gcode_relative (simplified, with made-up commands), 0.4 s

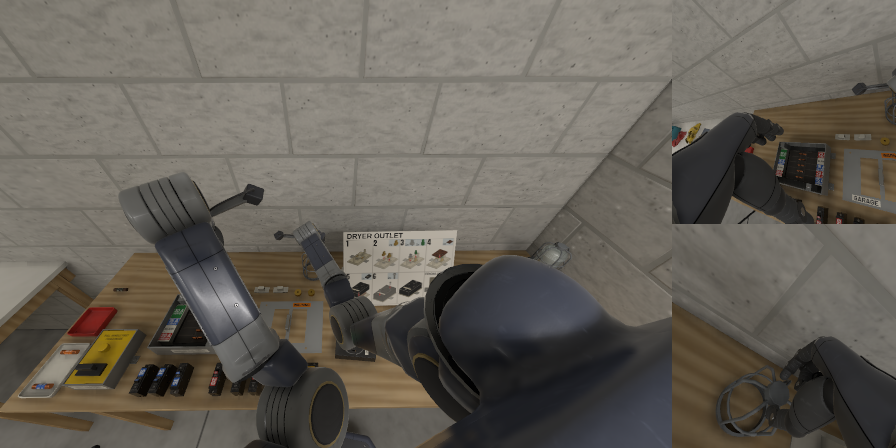R 651 -333 139, 0 0 -100, 77 -64 0, 22, tips 15 21 124, 16 72 125, 6 44 74, -10 40 66, -21 40 59. L 493 -33 470, 0 0 -100, -100 0 0, 96, tips 15 12 123, 21 -106 124, 4 -106 125, -13 -107 122, -28 -104 102. Base. Camera 102 -52 835, 60 -44 -67, -59 -81 0

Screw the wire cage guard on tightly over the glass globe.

T1 G91 G1 X-0.1 Y0.1 Z-4.9 A0.0 B0.0 C0.0 S17.8
T1 M100 (thumb) 0.1 -4.4 0.6
T1 M100 (index) -0.1 -1.5 0.6
T1 M100 (middle) 0.0 0.0 2.6
T1 M100 (ring) 0.0 0.0 2.0
T1 M100 (little) 0.0 -1.0 2.0
